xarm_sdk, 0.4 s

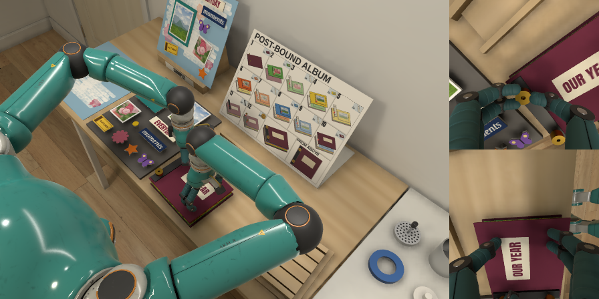R 427 -78 48, -1 1 -100, -99 12 1, 74, tips 0 -46 145, 12 45 146, -12 45 146. L 495 59 38, 0 0 -100, -72 -70 0, 11, tips 0 16 129, 12 -13 130, -12 -12 130. Base. Camera 45 -484 963, 46 41 -79, 66 -75 1
right.set_servo_cartesian([427.2, -77.5, 48.2, 179.5, 0.6, -97.1])
right.set_gripper_position(500)
right.move_thumb(0.0, -46.1, 145.3)
right.move_index(11.5, 45.4, 146.4)
right.move_middle(-11.5, 45.0, 146.5)
left.set_servo_cartesian([495.3, 58.5, 38.2, -179.9, 0.1, -45.8])
left.set_gripper_position(73)
left.move_thumb(0.0, 15.6, 129.0)
left.move_index(11.5, -12.9, 130.2)
left.move_middle(-11.5, -11.8, 130.2)
base.move(0.0, 0.0, 0.0)

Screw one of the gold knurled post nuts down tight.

right.set_servo_cartesian([427.3, -79.1, 39.8, 180.3, 0.4, -97.1])
right.set_gripper_position(521)
right.move_thumb(0.0, -47.1, 146.3)
right.move_index(11.5, 46.4, 147.5)
right.move_middle(-11.5, 46.8, 146.6)
left.set_servo_cartesian([495.4, 58.5, 38.2, -180.0, -0.4, -101.3])
left.set_gripper_position(0)
left.move_thumb(0.0, 5.8, 123.8)
left.move_index(11.5, -3.4, 125.3)
left.move_middle(-11.5, -3.0, 125.3)
base.move(0.1, 0.1, 0.0)
